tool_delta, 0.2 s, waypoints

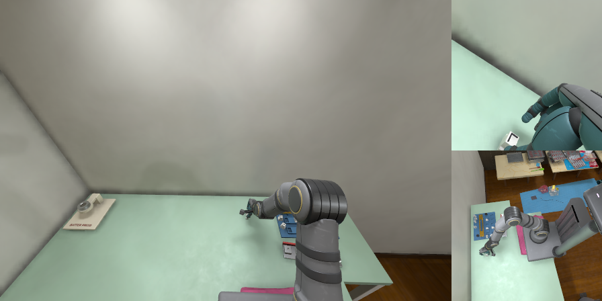R 113 727 480, -23 97 3, 13 0 99, 22, tips 13 15 104, 13 63 105, 6 36 62. Base. Camera 1576, 0 58 81, 100 0 0

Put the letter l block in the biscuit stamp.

R502500502500479500500t500500500i500501500m500500499 B500500500
